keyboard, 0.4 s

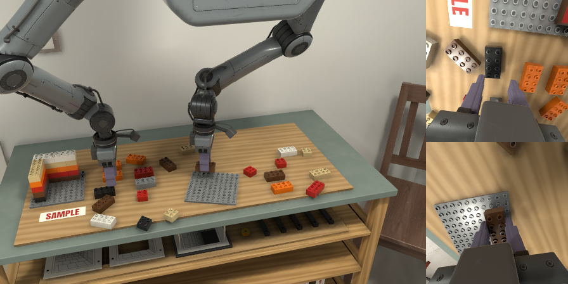R -32 719 1092, 0 100 0, 12 0 99, 31. L -325 722 1028, 0 100 0, -16 0 99, 45. Base. Camera 787, -1 50 86, 100 1 0

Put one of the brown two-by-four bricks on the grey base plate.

R> a2 f27 w1 x31 L> a2 r1 s12 e19 z3
